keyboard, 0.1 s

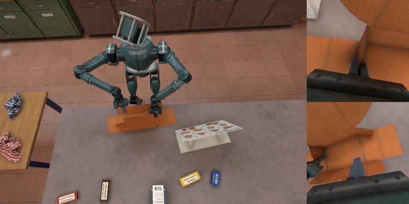R -287 1275 506, 16 91 -38, -99 14 -10, 0. L -38 1396 470, 3 85 -53, -100 0 -5, 3. Base. Camera 1414, -4 91 42, 100 4 0

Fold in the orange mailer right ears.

R> a14 f1 w17 i3 q1 L> x1
